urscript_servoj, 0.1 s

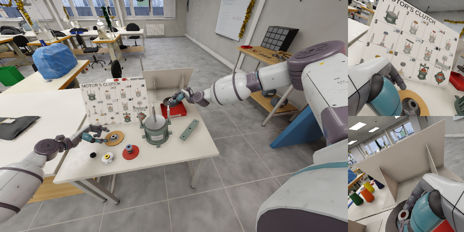R joints -53 120 44 93 149 18 22, 864 -372 115, 47 69 -55, 82 -57 0, 11, tips 21 36 153, 23 78 154, 9 56 79. L joints 68 42 -51 81 107 -38 8, 812 121 47, -17 -81 -56, -98 20 0, 35, tips 21 -20 153, 22 -97 154, 9 -54 93. Torso joints 433. Camera 211 -40 632, 65 -34 -68, -47 -88 0
servoj([-0.9281, 2.0978, 0.7742, 1.6217, 2.5984, 0.3167, 0.3790]) # right
rq_move(232) # right
set_thumb([0.021, 0.036, 0.153]) # right
set_index([0.023, 0.078, 0.154]) # right
set_middle([0.009, 0.056, 0.079]) # right
servoj([1.1926, 0.7326, -0.8846, 1.4050, 1.8660, -0.6598, 0.1423]) # left
rq_move(179) # left
set_thumb([0.021, -0.020, 0.153]) # left
set_index([0.022, -0.097, 0.154]) # left
set_middle([0.009, -0.054, 0.093]) # left
set_torso([0.433])

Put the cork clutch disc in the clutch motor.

servoj([-0.9047, 2.1965, 0.6228, 1.6277, 2.6744, 0.5148, 0.4600]) # right
rq_move(255) # right
set_thumb([0.025, 0.058, 0.146]) # right
set_index([0.027, 0.055, 0.146]) # right
servoj([1.1907, 0.7327, -0.8857, 1.4058, 1.8650, -0.6585, 0.1424]) # left
set_thumb([0.022, -0.020, 0.153]) # left
set_index([0.021, -0.096, 0.154]) # left
set_middle([0.009, -0.055, 0.092]) # left
